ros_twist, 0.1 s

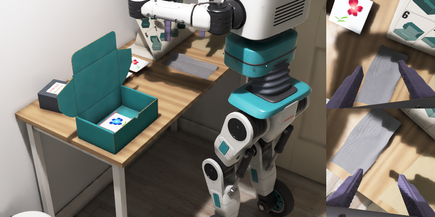R 411 -39 157, 0 0 -100, 74 -68 0, 75. L 480 105 156, 1 1 -100, 73 -68 0, 75. Base. Camera -1010 1374 1106, 63 -53 -57, -64 -77 0

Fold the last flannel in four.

right_twist: {linear: {x: 0.000, y: 0.000, z: 0.000}, angular: {x: 0.00, y: 0.00, z: 0.00}}
right_gripper: {position: 0.075}
left_twist: {linear: {x: 0.000, y: 0.000, z: 0.000}, angular: {x: 0.00, y: 0.00, z: 0.00}}
left_gripper: {position: 0.075}
cmd_vel: {linear: {x: 0.000, y: 0.000}, angular: {z: -0.13}}
